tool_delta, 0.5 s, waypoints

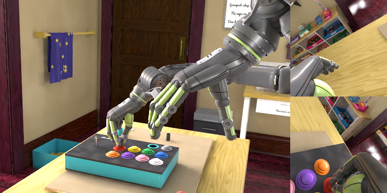R -62 373 974, 0 100 -1, -96 0 -27, 0, tips 15 41 124, 24 50 125, 6 50 125, -10 40 65, -22 39 59. L 85 168 501, 0 100 0, 100 0 -8, 96, tips 15 12 123, 21 -106 124, 4 -106 125, -13 -107 122, -28 -104 102. Base. Camera 461, 1 23 97, 100 -5 0

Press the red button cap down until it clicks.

R499496527501501500500t501507498i499495498m500497499r500500496l500501496 L500502499 B500500500
